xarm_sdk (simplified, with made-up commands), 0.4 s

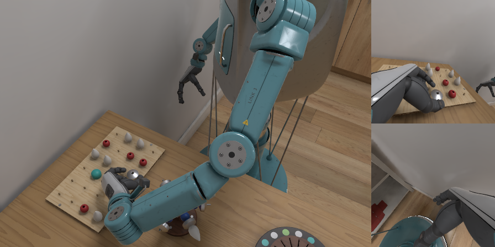R 195 -227 562, -16 77 -61, 78 -28 -56, 96, tips 15 -12 123, 21 106 124, 4 106 125. L 430 309 794, -43 -69 -58, -85 53 0, 24, tips 15 -20 124, 15 -74 125, 7 -43 74. Base. Camera 333 858 1598, -7 -67 -74, -99 10 0
right.set_servo_cartesian([194.9, -227.0, 561.9, -137.7, -34.0, 43.6])
right.set_gripper_position(850)
right.move_thumb(15.0, -12.0, 123.1)
right.move_index(21.2, 105.6, 124.2)
right.move_middle(4.1, 106.3, 125.3)
left.set_servo_cartesian([429.7, 309.0, 794.1, 180.0, -54.5, -122.1])
left.set_gripper_position(213)
left.move_thumb(14.8, -19.6, 124.5)
left.move_index(15.3, -73.8, 125.0)
left.move_middle(6.6, -43.4, 74.2)
base.move(0.0, 0.0, 0.0)

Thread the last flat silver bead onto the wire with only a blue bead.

left.set_servo_cartesian([428.4, 305.1, 782.5, 180.0, -54.4, -122.1])
left.set_gripper_position(215)
left.move_thumb(15.0, -19.3, 124.5)
left.move_index(15.3, -73.9, 124.9)
left.move_middle(6.5, -43.4, 73.7)
